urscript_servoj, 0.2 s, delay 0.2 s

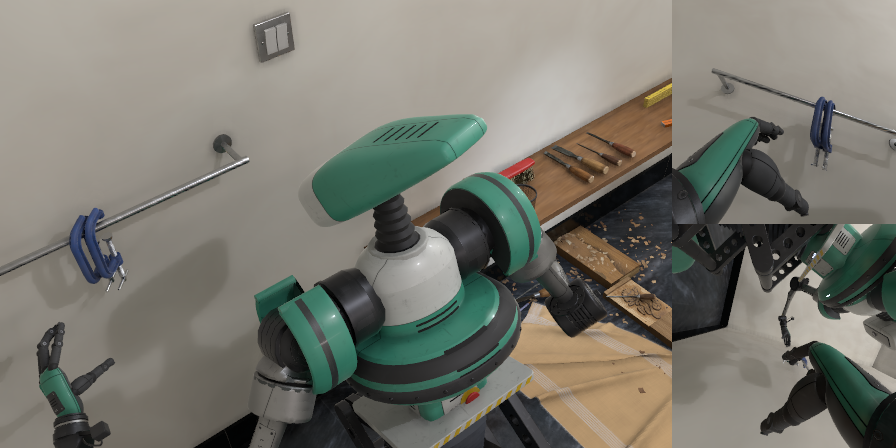R joints -14 24 34 113 119 -95 -154, 363 -268 753, 73 62 -29, -58 79 22, 94, tips 15 -8 124, 24 101 126, 6 101 125, -10 40 66, -21 39 60. L joints 167 144 -137 91 164 -56 -59, 445 504 883, 69 -72 -5, -51 -44 -74, 96, tips 15 12 123, 21 -106 124, 4 -106 125, -13 -107 122, -28 -104 102. Torso joints 129. Camera -564 498 1888, 65 -38 -66, -56 -82 -9
servoj([-0.2445, 0.4131, 0.5853, 1.9759, 2.0831, -1.6567, -2.6908]) # right
rq_move(5) # right
set_thumb([0.015, -0.008, 0.124]) # right
set_index([0.024, 0.101, 0.126]) # right
set_middle([0.006, 0.101, 0.125]) # right
set_ring([-0.010, 0.040, 0.066]) # right
set_little([-0.021, 0.039, 0.060]) # right
servoj([2.9207, 2.5072, -2.3910, 1.5807, 2.8628, -0.9838, -1.0346]) # left
rq_move(0) # left
set_thumb([0.015, 0.012, 0.123]) # left
set_index([0.021, -0.106, 0.124]) # left
set_middle([0.004, -0.106, 0.125]) # left
set_ring([-0.013, -0.107, 0.122]) # left
set_little([-0.028, -0.104, 0.102]) # left
set_torso([0.129])

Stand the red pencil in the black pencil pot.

servoj([-0.2974, 0.4797, 0.7556, 1.8339, 2.0057, -1.6515, -2.6547]) # right
set_ring([-0.010, 0.040, 0.065]) # right
servoj([2.9210, 2.5074, -2.3923, 1.5796, 2.8621, -0.9840, -1.0356]) # left
